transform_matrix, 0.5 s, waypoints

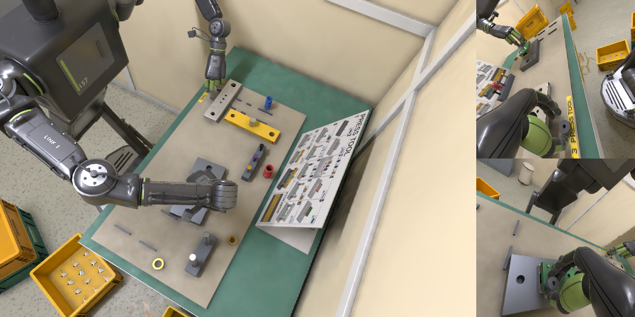R 509 -115 86, 0 -1 -100, -91 41 0, 19, tips 15 28 124, 24 62 125, 7 62 125, -10 40 63, -21 39 56. L 303 329 44, 0 0 -100, -34 94 0, 36, tips 15 -21 125, 24 -72 126, 6 -72 125, -10 -40 66, -21 -39 60. Base. Camera 719 -380 972, -16 44 -88, 89 46 7
right matrix: -0.408 -0.913 -0.001 0.509 -0.913 0.408 -0.007 -0.115 0.007 -0.002 -1.000 0.086; gripper: 0.019; thumb: 0.015 0.028 0.124; index: 0.024 0.062 0.125; middle: 0.007 0.062 0.125; ring: -0.010 0.040 0.063; little: -0.021 0.039 0.056
left matrix: -0.940 -0.341 -0.003 0.303 -0.341 0.940 0.003 0.329 0.002 0.004 -1.000 0.044; gripper: 0.036; thumb: 0.015 -0.021 0.125; index: 0.024 -0.072 0.126; middle: 0.006 -0.072 0.125; ring: -0.010 -0.040 0.066; little: -0.021 -0.039 0.060
base: 0.000 0.000 0.000

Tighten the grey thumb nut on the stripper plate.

right matrix: -0.847 -0.531 0.000 0.509 -0.531 0.847 -0.005 -0.116 0.003 -0.005 -1.000 0.086; gripper: 0.003; thumb: 0.018 0.044 0.120; index: 0.023 0.055 0.123; middle: 0.005 0.053 0.122; ring: -0.010 0.041 0.057; little: -0.021 0.040 0.052
left thumb: 0.016 -0.021 0.125; index: 0.024 -0.073 0.126; ring: -0.010 -0.040 0.065
